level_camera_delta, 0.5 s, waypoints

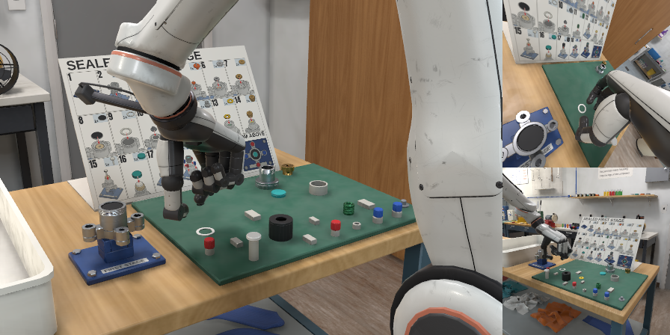R -94 348 804, -1 100 0, 40 1 92, 20, tips 24 38 155, 24 96 157, 9 62 105, -14 57 94, -30 55 85. Base. Camera 406, 0 32 95, 100 0 0

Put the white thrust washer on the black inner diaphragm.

R531533519501500500501t500500500i500500500m500500500r500501500l500500500 B500500500
